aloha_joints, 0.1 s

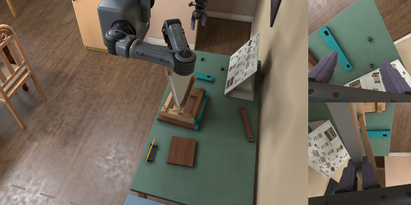R joints 88 15 -91 135 -70 -29 115, 295 78 412, 24 48 -84, -97 7 -24, 15. L joints 119 92 -129 114 -81 -4 70, 329 499 331, 0 0 -100, 68 74 0, 85. Torso joints 592. Base. Camera 520 -1227 1464, -20 63 -75, 96 27 -2
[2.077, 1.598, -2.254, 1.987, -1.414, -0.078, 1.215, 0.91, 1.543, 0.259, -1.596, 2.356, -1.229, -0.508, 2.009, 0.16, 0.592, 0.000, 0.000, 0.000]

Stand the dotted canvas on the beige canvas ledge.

[2.078, 1.598, -2.254, 1.986, -1.414, -0.078, 1.215, 0.91, 1.522, 0.258, -1.615, 2.352, -1.220, -0.536, 1.997, 0.00, 0.592, 0.000, 0.000, 0.000]
